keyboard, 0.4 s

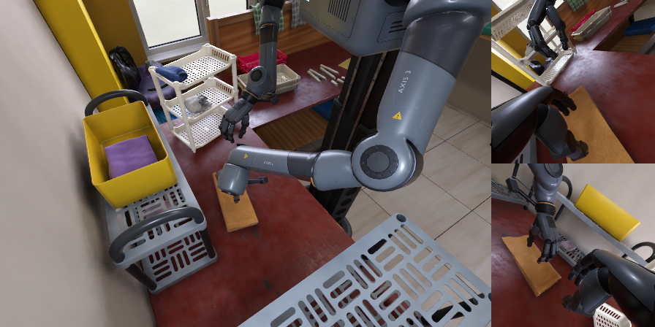R -55 606 666, -13 98 -17, -76 -21 -62, 28, tips 17 24 123, 26 69 125, 6 69 124, -15 69 121. L -66 693 484, 0 100 0, 32 0 -95, 62, tips 17 -7 123, 27 -86 125, 6 -86 124, -16 -86 121. Base. Camera 743, -2 75 66, 100 3 0

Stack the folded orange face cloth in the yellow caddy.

L> f25 i1 e2
